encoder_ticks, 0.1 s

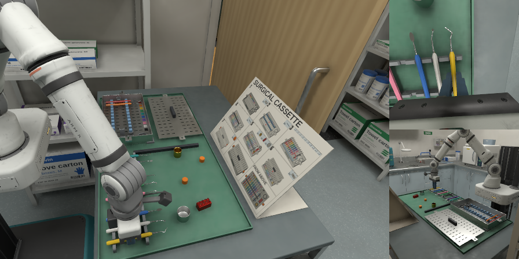R joints 45 39 106 0 35 -45, 429 -372 29, 0 0 -100, 0 -100 0, 8. Torso joints 533. Base. Camera 436 -720 640, 29 75 -60, 95 -29 10
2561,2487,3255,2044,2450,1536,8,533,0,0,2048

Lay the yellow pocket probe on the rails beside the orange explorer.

2561,2479,3255,2044,2457,1536,0,533,0,0,2048
